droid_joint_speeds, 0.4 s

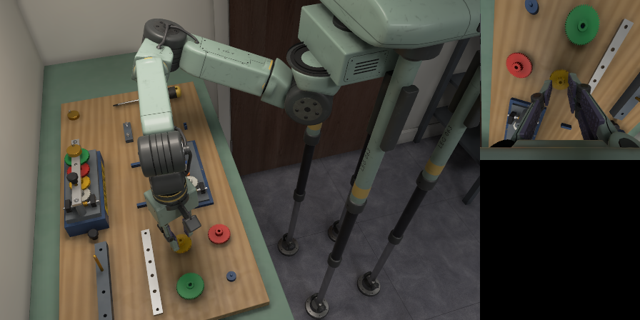R joints 32 106 -80 114 -71 92 -23, 606 200 69, -1 0 -100, 96 30 -1, 28. Torso joints 617. Base. Camera 634 658 791, -22 -63 -74, -95 33 1

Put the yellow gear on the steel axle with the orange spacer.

[-0.01, -0.02, -0.04, 0.00, -0.03, -0.02, 0.00, 0.77, 0.000, 0.000, 0.000, 0.000]
